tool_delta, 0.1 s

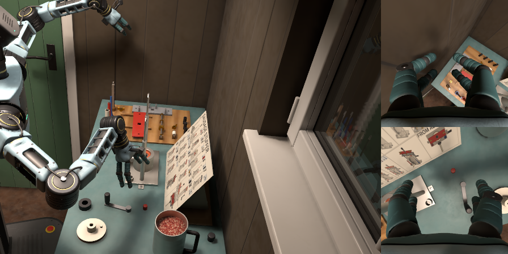R -93 937 1010, 39 92 -4, -38 12 -92, 112, tips 19 -66 131, 19 66 131, -19 66 131, -19 -66 131. L -247 644 1714, 54 71 45, 64 0 -77, 30, tips 19 23 131, 19 -23 131, -19 -23 131, -19 23 131. Base. Camera 1870, 7 57 82, 99 -13 0

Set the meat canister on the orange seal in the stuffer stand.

R564539510489498523500t500500500i500501500m500500500r500499501 L500499499500500500501t500500500i500500500m500500500r500500500 B500500500
